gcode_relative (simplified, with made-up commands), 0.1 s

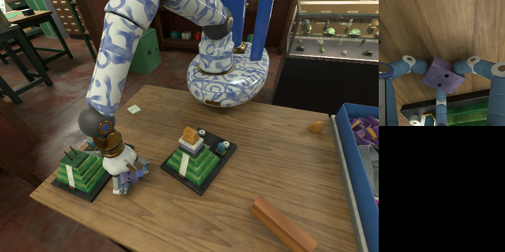R 579 -130 811, -1 0 -100, 68 -73 -1, 42, tips 0 -30 133, 25 13 132, -25 13 132. Base. Camera 777 189 1318, -65 -31 -69, -37 93 -7

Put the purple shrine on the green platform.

G91 G1 X0.8 Y-3.7 Z16.7 A0.0 B0.0 C-1.0 S26.0
